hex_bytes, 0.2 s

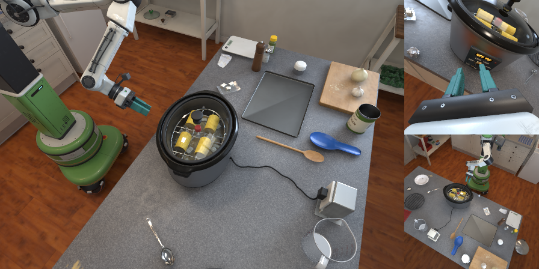R -253 727 640, 81 54 -23, 6 -46 -88, 36. Base. Camera 886, -2 82 57, 100 3 0

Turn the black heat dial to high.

7257FC8BC6028056DA9CA800800800
